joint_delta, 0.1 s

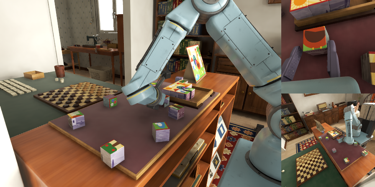R joints -6 37 31 118 -96 112 -53, 446 46 43, 0 -88 -47, -100 0 0, 52. Torso joints 347. Base. Camera 125 609 309, 58 -74 -34, -78 -62 0

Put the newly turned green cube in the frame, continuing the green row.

R500498501502502500500500 B500500500
